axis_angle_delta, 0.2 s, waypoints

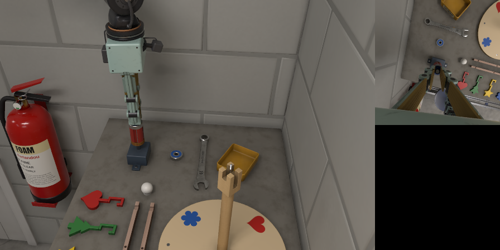R 691 399 166, 0 0 -100, 14 -99 0, 18. Base. Camera 924 -375 756, -9 78 -62, 99 11 0

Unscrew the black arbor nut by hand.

position: 0.0 0.0 0.0; rotation: 0.00 0.00 1.00 1.0; gripper: 0.9
base: 0.0 0.0 0.0
